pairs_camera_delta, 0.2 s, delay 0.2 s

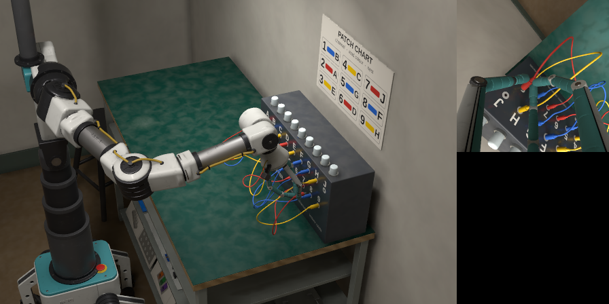R 198 129 2002, 42 70 58, -59 -27 76, 5, tips 0 -13 198, 2 4 196, -7 5 198. Base. Camera 1489, 0 -81 -59

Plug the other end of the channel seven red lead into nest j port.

position x=+42 y=-7 z=+16 rotation rx=-0.5 ry=+4.7 rz=+2.9 grip=-5 thumb thumb_x=+0 thumb_y=+12 thumb_z=-5 index index_x=-9 index_y=-8 index_z=-5 middle middle_x=+12 middle_y=-9 middle_z=-6 | base forward=+0 left=+0 turn_left=+0.0
